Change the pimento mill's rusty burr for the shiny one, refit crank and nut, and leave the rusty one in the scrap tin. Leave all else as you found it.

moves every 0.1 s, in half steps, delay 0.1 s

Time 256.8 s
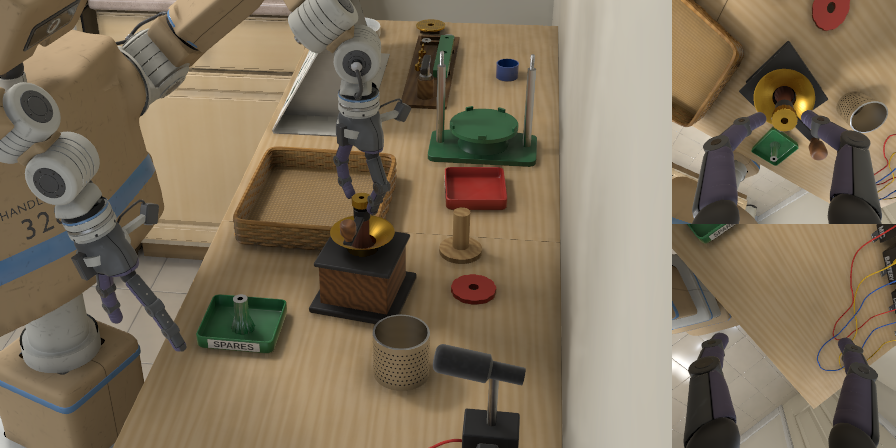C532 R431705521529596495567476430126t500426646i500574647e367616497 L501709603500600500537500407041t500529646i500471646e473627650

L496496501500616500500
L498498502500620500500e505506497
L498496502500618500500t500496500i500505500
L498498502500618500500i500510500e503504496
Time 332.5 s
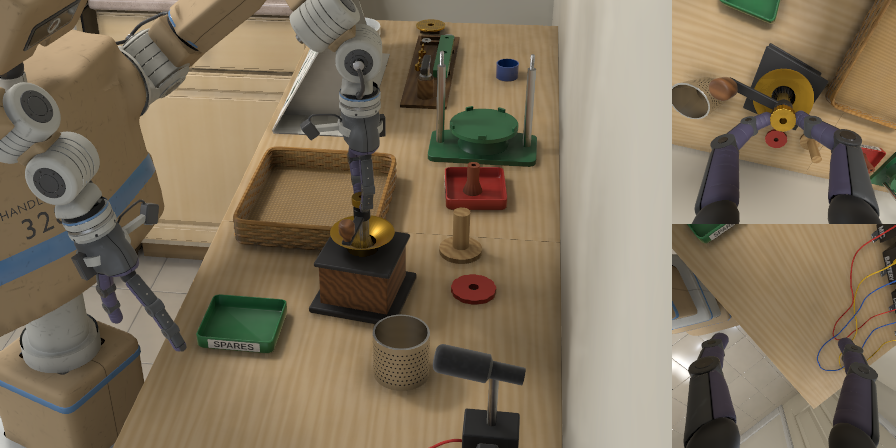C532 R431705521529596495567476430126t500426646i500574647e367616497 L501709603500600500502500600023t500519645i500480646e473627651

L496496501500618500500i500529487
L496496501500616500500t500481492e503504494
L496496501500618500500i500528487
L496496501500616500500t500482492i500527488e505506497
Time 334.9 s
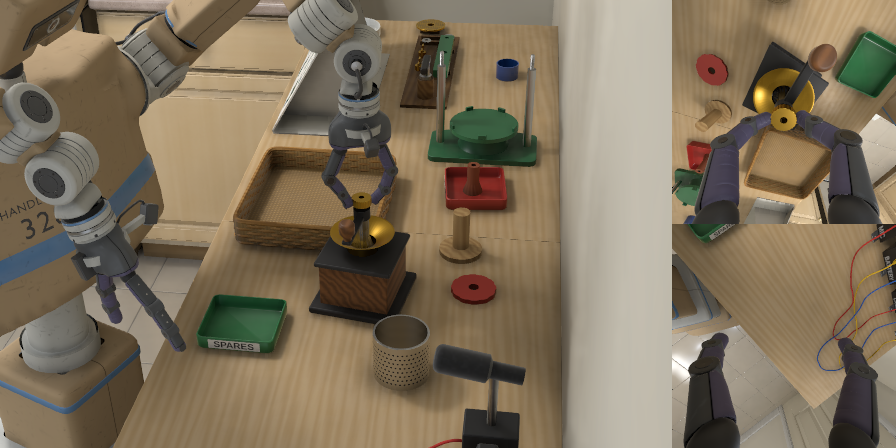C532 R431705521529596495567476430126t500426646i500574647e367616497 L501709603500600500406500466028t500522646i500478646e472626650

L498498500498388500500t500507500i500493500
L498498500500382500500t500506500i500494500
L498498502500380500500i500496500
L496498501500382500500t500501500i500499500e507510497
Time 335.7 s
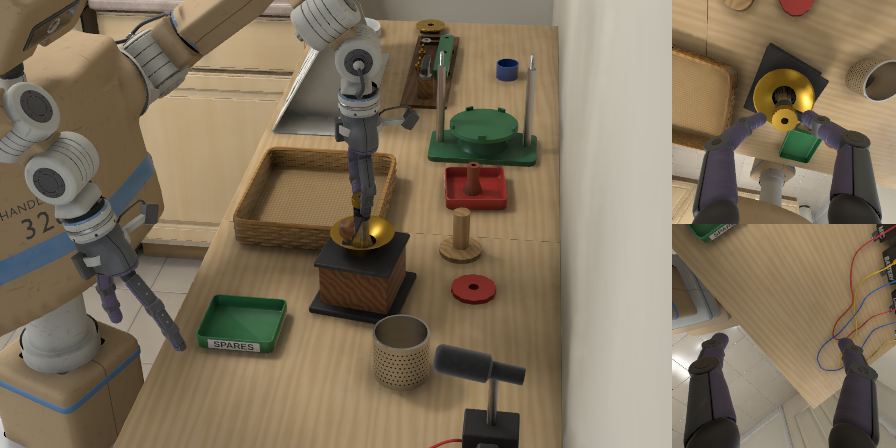C532 R431705521529596495567476430126t500426646i500574647e367616497 L501709603500600499539499408041t500529646i500472646e475630652

L498498502500380500500e499502494
L498498502500382500500e499500494
L496496499500384500500e497496492
L496498499500382502500
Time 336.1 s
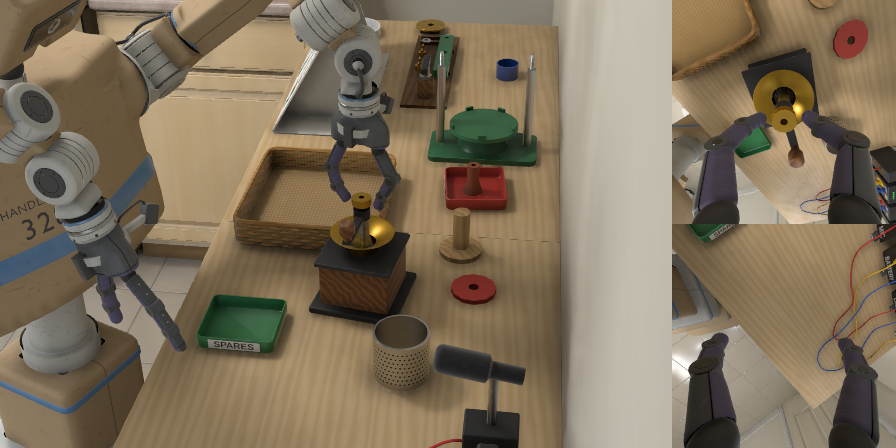C532 R431705521529596495567476430126t500426646i500574647e367616497 L501709603501600500595499468041t500529646i500472646e475630652

L498498502500382502500e501500494
L498498502500384500500
L496496501500382500500e497496493
L496498501500380500500
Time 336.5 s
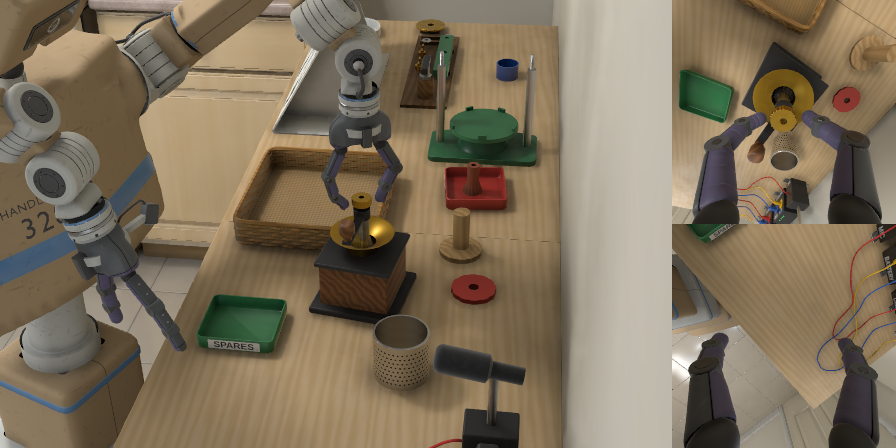C532 R431705521529596495567476430126t500426646i500574647e367616497 L501709603500600500588500548041t500529646i500472646e475630652

L498498502500384500500e497498493
L498498500500384500500
L498496500500382500500e499498492
L498496502500384500500e501500494
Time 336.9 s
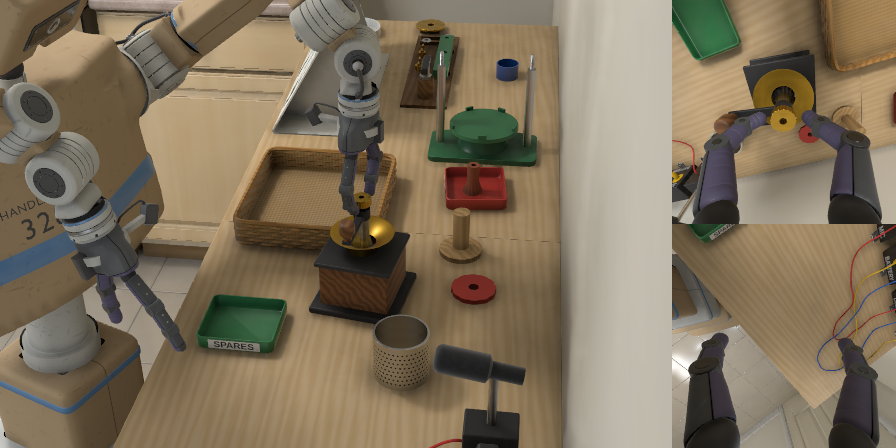C532 R431705521529596495567476430126t500426646i500574647e367616497 L501709603500600500534500594041t500529646i500472646e475630651

L496498501500384500500e499498496
L496498501500384500500t500495500i500505500e501502496
L498498500500380500500e499500496
L498498500498390500500t500495500
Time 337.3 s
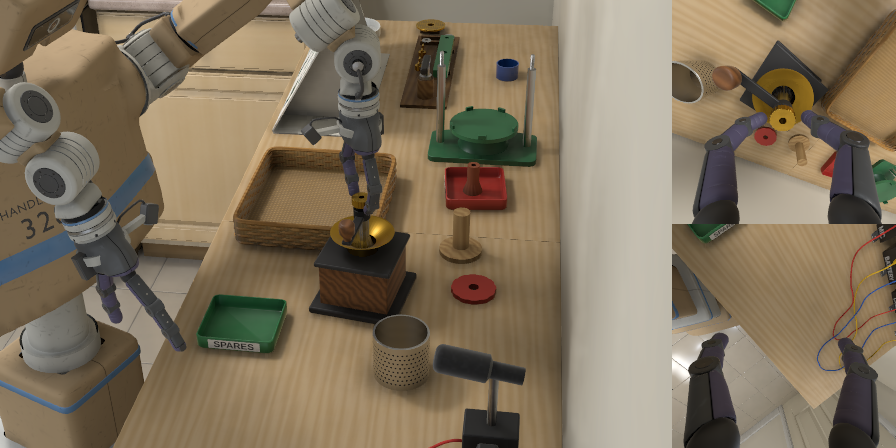C532 R431705521529596495567476430126t500426646i500574647e367616497 L501709603500600501445500583035t500526646i500475646e475630651

L498498500498426500500t500495500i500505500
Lt500496500i500505500
Lt500491497i500513496
L496496501500500500500t500481492i500528488
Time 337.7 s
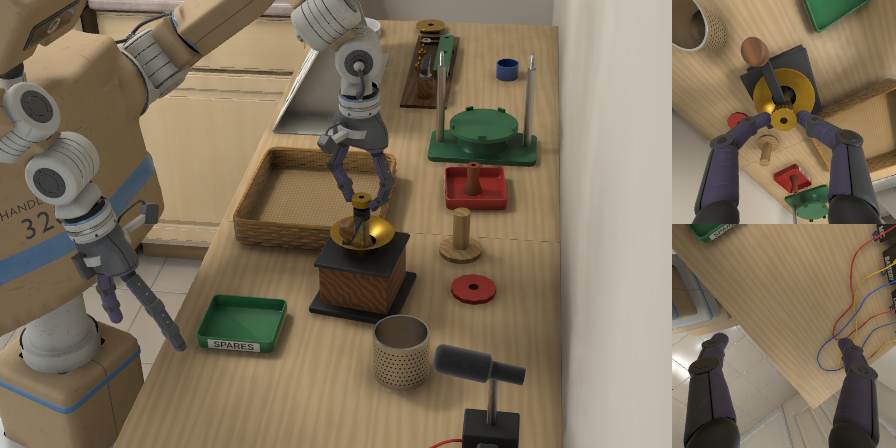C532 R431705521529596495567476430126t500426646i500574647e367616497 L501709603500600500421500561025t500521645i500479646e476631652

Lt500476489i500534483
L496496499500508500500t500479491i500531485
L496496499500546500500
L496496499500588500500t500482493i500527488e487486490
L496496499500612500500t500481492i500529487
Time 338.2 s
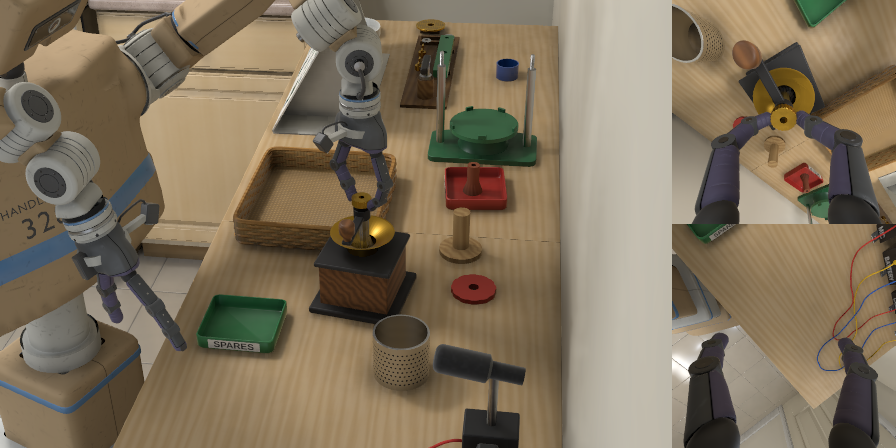C532 R431705521529596495567476430126t500426646i500574647e367616497 L501709603500600500442500582023t500520645i500480646e475630651

L494496499500618500500i500528487
L494496501500620500500t500482493
L494496501500620498500i500527488
L494496501500618498500e503502494
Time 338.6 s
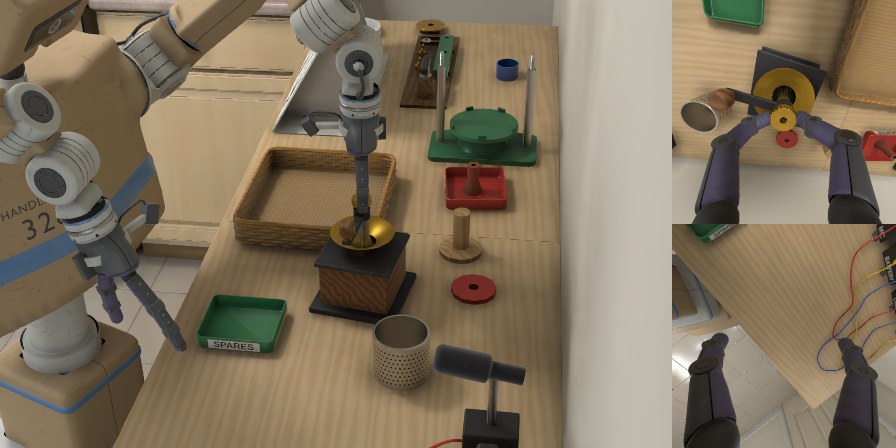C532 R431705521529596495567476430126t500426646i500574647e367616497 L501709603500600500511500599023t500520645i500480646e473627651

L494496501500616500500
L495496503500616500500e505506495
L495496503500618500500t500483493i500526489
L495496503502620498500i500525489e503504494
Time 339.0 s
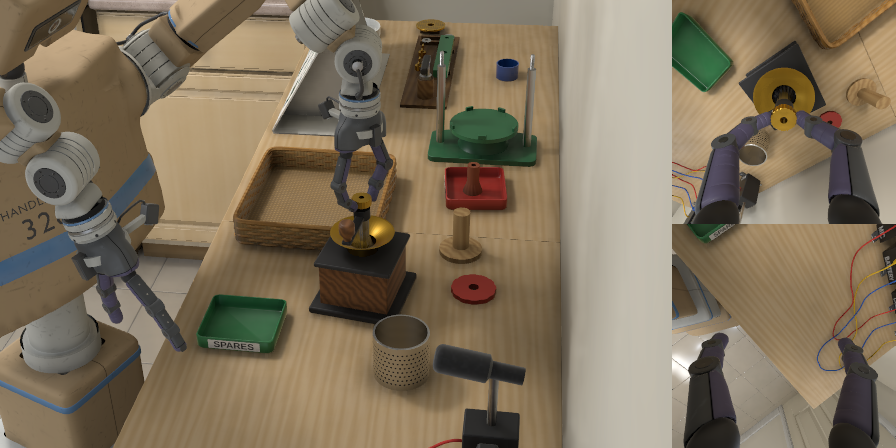C532 R431705521529596495567476430126t500426646i500574647e367616497 L501709603500600499586500552024t500520645i500480646e473627651

L495496503500620498500
L497496504500616500500t500483494e503504494
L497496506500618500500e503504494
L497496506500618498500
